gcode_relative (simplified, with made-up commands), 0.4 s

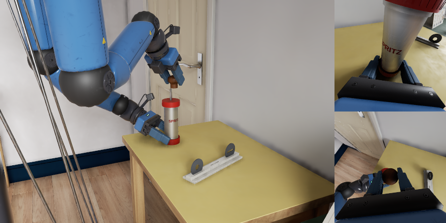R 453 84 229, 57 29 -77, 45 -89 0, 40. L 453 115 20, 53 -73 -42, -81 -59 0, 59. Camera -35 -749 421, 46 84 -30, 87 -49 -2

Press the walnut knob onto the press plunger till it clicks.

T1 G91 G1 X4.1 Y24.5 Z-4.1 A-0.2 B-0.1 C3.4 S25.7
T2 G91 G1 X0.0 Y0.0 Z0.0 A0.0 B0.0 C0.0 S43.0
